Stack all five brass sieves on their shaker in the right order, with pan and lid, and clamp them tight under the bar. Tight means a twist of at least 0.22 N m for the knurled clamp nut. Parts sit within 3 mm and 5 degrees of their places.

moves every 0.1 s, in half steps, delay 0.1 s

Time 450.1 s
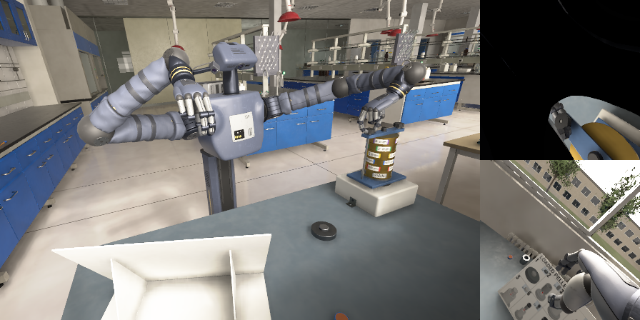C522 R477539391511597476542474413046t515516625i524578626m506578625r490540566l478539560e393542418 L619566466497600499600503503023t519472624i524434625m506434625r490457556l478459551e616534533

L497502500501464501500t497487497i499506499m500506498e504496538
L497502500500432500500t501500500i500499500m500499500
L499502499501402499500t502501500i500498500m500499500
L500502500500386500500t503502500i500496500m500498500e501506610
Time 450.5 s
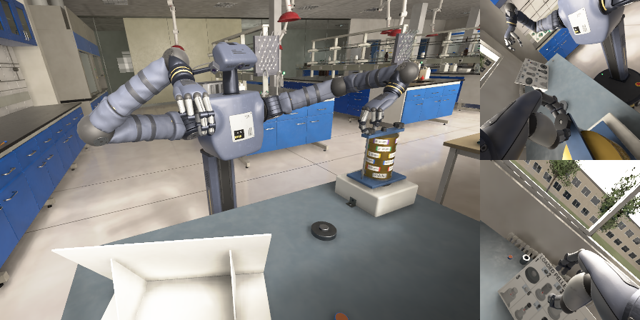C522 R477539391511597476542474413046t515516625i524578626m506578625r490540566l478539560e393542418 L619566466499600499588502547028t517475625i525433625m506432626r490457556l478459551e617534547

L500500500499384501500t503502500i499496500m500497500
L499498501499390501500t501507499i499492500m500493500r500501504l500500502e486500594
L497498500497396500500t498506499i499494500m500495500l500501503
L497498500497402500500t497503500i500497500r500502507l501502506
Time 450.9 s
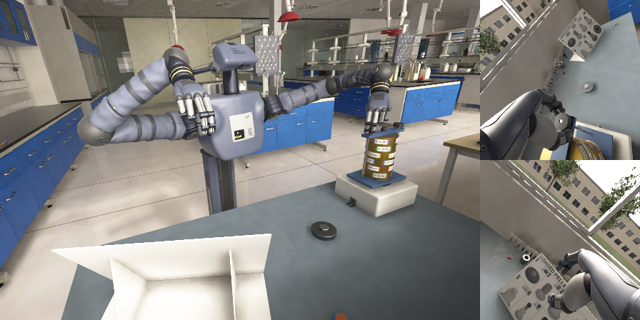C522 R477539391511597476542474413046t515516625i524578626m506578625r490540566l478539560e393542418 L619566466500600498526502596040t518481624i524426625m506427625r490458559l478459553e615534566

L499500501499406501500t497500500m500499500
L500500500500406500500r500499503l500500503e488474513
L499500499500404500500r500500502l500500502
L497498497500404500500r500500502l500500502
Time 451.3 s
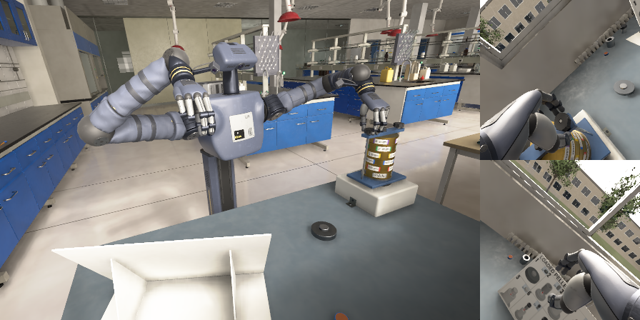C522 R477539391511597476542474413046t515516625i524578626m506578625r490540566l478539560e393542418 L619566466501600498458502591040t516481624i524426625m506426626r490458564l478460557e613530569

L499498499500398500500r500501502e498458448
L500500497501390499500
L500502497501386499500r500501501
L500500497503384500500e478436392
